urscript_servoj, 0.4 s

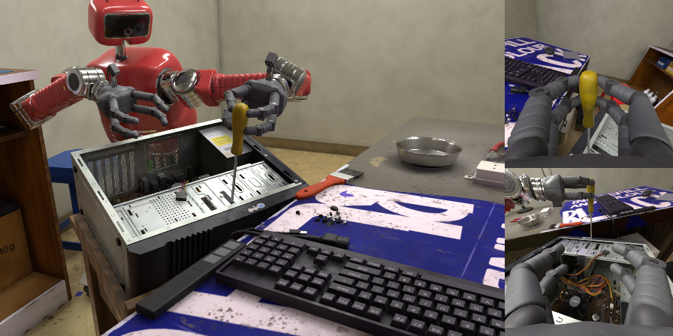R joints 108 -18 -66 67 67 -39 103, 585 411 867, 22 93 -31, 96 -27 -13, 70, tips 18 -43 146, 18 43 147, -18 43 147, -18 -43 147. L joints 68 95 -33 82 -59 25 -107, 674 686 912, 98 -1 -18, 2 -98 20, 19, tips 19 17 145, 18 -18 145, -18 -17 146, -18 17 145. Torso joints 99. Camera 1417 1043 1104, -86 -39 -33, -41 91 -2
servoj([1.8775, -0.3136, -1.1518, 1.1728, 1.1736, -0.6872, 1.8021]) # right
rq_move(113) # right
set_thumb([0.018, -0.043, 0.146]) # right
set_index([0.018, 0.043, 0.147]) # right
set_middle([-0.018, 0.043, 0.147]) # right
set_ring([-0.018, -0.043, 0.147]) # right
servoj([1.1929, 1.6622, -0.5695, 1.4241, -1.0245, 0.4431, -1.8737]) # left
rq_move(216) # left
set_thumb([0.019, 0.017, 0.145]) # left
set_index([0.018, -0.018, 0.145]) # left
set_middle([-0.018, -0.017, 0.146]) # left
set_ring([-0.018, 0.017, 0.145]) # left
set_torso([0.099])

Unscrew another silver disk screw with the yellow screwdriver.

rq_move(112) # right
set_thumb([0.018, -0.044, 0.147]) # right
servoj([1.2511, 1.6274, -0.6066, 1.3544, -0.8405, 0.5170, -2.0855]) # left
rq_move(246) # left
set_thumb([0.018, -0.009, 0.132]) # left
set_index([0.019, 0.019, 0.124]) # left
set_middle([-0.018, 0.020, 0.124]) # left
set_ring([-0.018, -0.021, 0.123]) # left
